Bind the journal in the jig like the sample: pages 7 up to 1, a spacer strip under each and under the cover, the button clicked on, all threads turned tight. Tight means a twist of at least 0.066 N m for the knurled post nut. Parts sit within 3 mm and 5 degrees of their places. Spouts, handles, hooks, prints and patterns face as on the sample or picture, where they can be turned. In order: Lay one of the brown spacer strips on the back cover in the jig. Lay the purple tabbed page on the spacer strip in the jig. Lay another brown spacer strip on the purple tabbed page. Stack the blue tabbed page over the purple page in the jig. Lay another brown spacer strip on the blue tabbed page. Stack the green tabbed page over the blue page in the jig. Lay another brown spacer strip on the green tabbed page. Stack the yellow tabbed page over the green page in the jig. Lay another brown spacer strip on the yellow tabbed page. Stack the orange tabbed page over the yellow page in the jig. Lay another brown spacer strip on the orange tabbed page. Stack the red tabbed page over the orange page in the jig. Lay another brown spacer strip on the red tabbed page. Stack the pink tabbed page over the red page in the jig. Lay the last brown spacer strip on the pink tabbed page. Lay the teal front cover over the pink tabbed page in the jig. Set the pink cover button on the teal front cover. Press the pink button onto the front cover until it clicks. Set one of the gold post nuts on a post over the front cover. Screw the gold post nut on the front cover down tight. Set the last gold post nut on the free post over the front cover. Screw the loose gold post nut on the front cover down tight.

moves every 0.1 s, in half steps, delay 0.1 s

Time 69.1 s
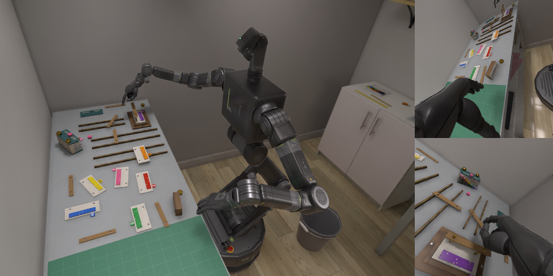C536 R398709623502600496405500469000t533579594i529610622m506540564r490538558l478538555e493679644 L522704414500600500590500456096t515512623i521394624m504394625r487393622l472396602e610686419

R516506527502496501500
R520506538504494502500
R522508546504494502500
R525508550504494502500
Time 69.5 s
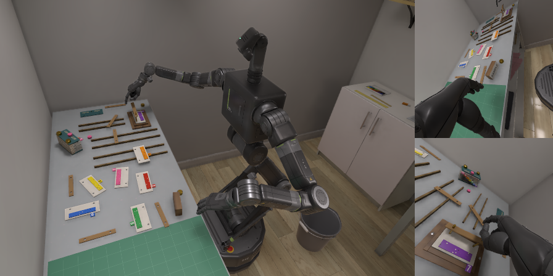C536 R401710630501600497406500465000t533578594i529610621m506540564r490538558l478538554e498678647 L522704414500600500590500456096t515512623i521394624m504394625r487393622l472396602e610686419

R525508550504496502500
R522506542504496502500
R519506535503496499500
R513504524503496499500
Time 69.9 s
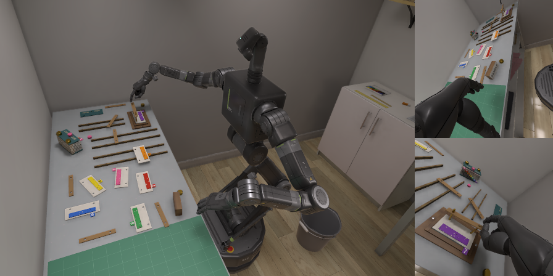C536 R406712639500600499407500462000t533578594i529610621m506540564r490538558l478538554e503679649 L522704414500600500590500456096t515512623i521394624m504394625r487393622l472396602e610686419

R508504515
R504502506
R500504500
R498506499
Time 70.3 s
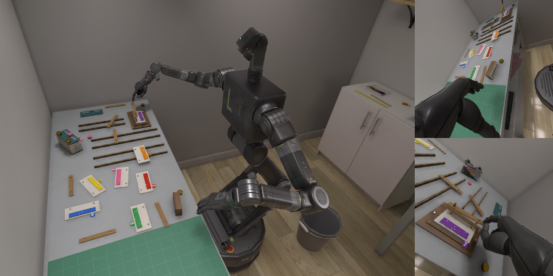C536 R407713641500600500408500461000t533578594i529610621m506540564r490538558l478538554e504679650 L522704414500600500590500456096t515512623i521394624m504394625r487393622l472396602e610686419

R499510497
R499512497
R499516497
R498518499
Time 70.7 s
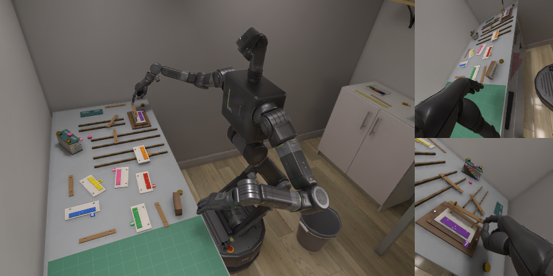C536 R407715641500600500408500461000t533578594i529610621m506540564r490538558l478538554e504680649 L522704414500600500590500456096t515512623i521394624m504394625r487393622l472396602e610686419

R498518499
R498514499
R499512497
R501508498
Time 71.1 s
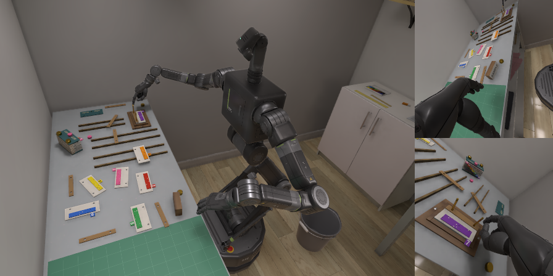C536 R407719641500600500408500461000t533578594i529610621m506540564r490538558l478538554e504682648 L522704414500600500590500456096t515512623i521394624m504394625r487393622l472396602e610686419

R501506498
hold
hold
R498498499
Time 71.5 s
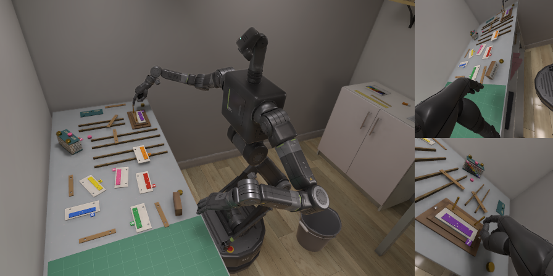C536 R407720641500600500408500461000t533578594i529610621m506540564r490538558l478538554e505682648 L522704414500600500590500456096t515512623i521394624m504394625r487393622l472396602e610686419

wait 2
R499492497
R499484497
R498472499
R498466499
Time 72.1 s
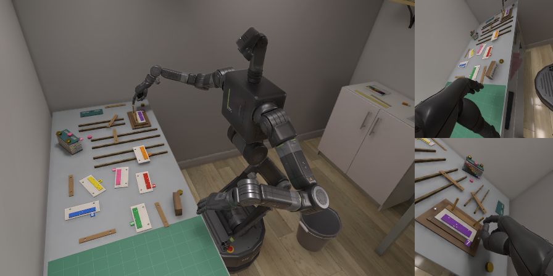C536 R407717641500600500408500461000t533578594i529610621m506540564r490538558l478538554e504681649 L522704414500600500590500456096t515512623i521394624m504394625r487393622l472396602e610686419

R498468499
R499478497
R501490498
hold
